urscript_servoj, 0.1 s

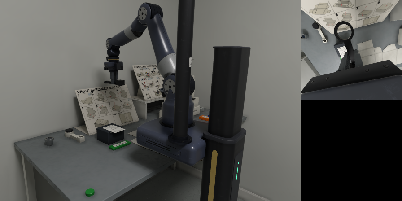R joints 4 36 71 0 73 -6, 562 -33 1087, 0 -1 -100, 3 -100 1, 17. Torso joints 571. Base. Camera -456 764 1265, 65 -73 -22, -74 -67 2
servoj([0.0680, 0.6230, 1.2448, -0.0061, 1.2735, -0.1009])
rq_move(215)
set_torso([0.571])
set_base([0.000, 0.000, 0.0000])

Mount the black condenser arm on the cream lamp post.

servoj([0.0675, 0.6246, 1.2423, -0.0053, 1.2745, -0.1003])
rq_move(255)
set_base([-0.034, -0.036, 0.0013])
